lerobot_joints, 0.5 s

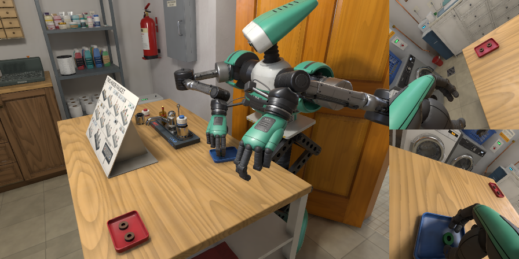R joints 95 23 -88 116 58 -65 51, 410 114 25, -2 2 -100, 66 75 0, 31, tips 15 24 124, 24 70 125, 6 70 126, -10 40 66, -21 39 60. L joints 120 81 -90 101 -103 76 -148, 545 428 171, 0 0 -100, -98 -21 0, 40, tips 14 -19 124, 24 -74 125, 7 -74 125, -10 -40 66, -21 -39 59. Torso joints 188. Base. Camera 904 801 519, -43 -79 -43, -87 49 -3
{"right_j1.pos": 95.1, "right_j2.pos": 23.0, "right_j3.pos": -88.3, "right_j4.pos": 116.4, "right_j5.pos": 57.8, "right_j6.pos": -65.1, "right_j7.pos": 50.8, "right_grip.pos": 33, "right_thumb_x.pos": 15.0, "right_thumb_y.pos": 23.6, "right_thumb_z.pos": 124.5, "right_index_x.pos": 24.2, "right_index_y.pos": 69.7, "right_index_z.pos": 125.4, "right_middle_x.pos": 6.3, "right_middle_y.pos": 70.1, "right_middle_z.pos": 125.5, "right_ring_x.pos": -10.0, "right_ring_y.pos": 40.3, "right_ring_z.pos": 66.2, "right_little_x.pos": -21.4, "right_little_y.pos": 39.2, "right_little_z.pos": 59.7, "left_j1.pos": 119.9, "left_j2.pos": 81.0, "left_j3.pos": -90.2, "left_j4.pos": 100.8, "left_j5.pos": -103.1, "left_j6.pos": 75.6, "left_j7.pos": -147.6, "left_grip.pos": 42, "left_thumb_x.pos": 14.5, "left_thumb_y.pos": -19.2, "left_thumb_z.pos": 124.3, "left_index_x.pos": 23.6, "left_index_y.pos": -74.4, "left_index_z.pos": 125.0, "left_middle_x.pos": 6.7, "left_middle_y.pos": -74.4, "left_middle_z.pos": 125.5, "left_ring_x.pos": -10.3, "left_ring_y.pos": -40.5, "left_ring_z.pos": 66.1, "left_little_x.pos": -21.1, "left_little_y.pos": -39.5, "left_little_z.pos": 59.4, "t1.pos": 188.1, "forward.pos": 0.0, "left.pos": 0.0, "turn_left.pos": 0.0}

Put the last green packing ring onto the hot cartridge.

{"right_j1.pos": 94.3, "right_j2.pos": 22.8, "right_j3.pos": -88.9, "right_j4.pos": 116.0, "right_j5.pos": 56.8, "right_j6.pos": -64.7, "right_j7.pos": 50.8, "right_grip.pos": 24, "right_thumb_x.pos": 15.0, "right_thumb_y.pos": 28.5, "right_thumb_z.pos": 124.5, "right_index_x.pos": 24.2, "right_index_y.pos": 64.6, "right_index_z.pos": 125.4, "right_middle_x.pos": 6.3, "right_middle_y.pos": 64.8, "right_middle_z.pos": 125.3, "right_ring_x.pos": -10.3, "right_ring_y.pos": 40.3, "right_ring_z.pos": 66.5, "right_little_x.pos": -20.8, "right_little_y.pos": 38.9, "right_little_z.pos": 58.9, "left_j1.pos": 119.9, "left_j2.pos": 81.0, "left_j3.pos": -90.2, "left_j4.pos": 100.7, "left_j5.pos": -103.1, "left_j6.pos": 75.6, "left_j7.pos": -147.6, "left_grip.pos": 42, "left_thumb_x.pos": 14.6, "left_thumb_y.pos": -19.0, "left_thumb_z.pos": 124.4, "left_index_x.pos": 23.5, "left_index_y.pos": -74.5, "left_index_z.pos": 125.0, "left_middle_x.pos": 6.7, "left_middle_y.pos": -74.4, "left_middle_z.pos": 125.4, "left_ring_x.pos": -10.4, "left_ring_y.pos": -40.7, "left_ring_z.pos": 65.3, "left_little_x.pos": -21.5, "left_little_y.pos": -39.6, "left_little_z.pos": 58.9, "t1.pos": 188.1, "forward.pos": -0.1, "left.pos": 0.1, "turn_left.pos": 0.0}
